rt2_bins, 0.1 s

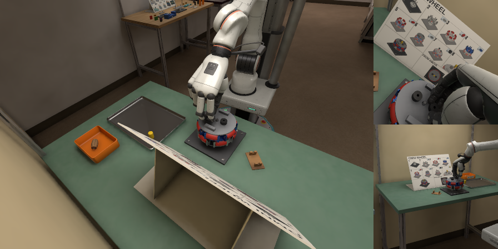R 615 37 120, -1 1 -100, 100 -7 -1, 12, tips 19 51 175, 34 83 177, 8 85 177, -14 57 88, -30 57 79. Camera 1069 231 555, -59 -40 -71, -52 85 -5

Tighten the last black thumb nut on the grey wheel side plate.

0 128 128 128 128 128 107 255 129 129 128 128 128 128 128 128 128 128 128 127 128 128 127
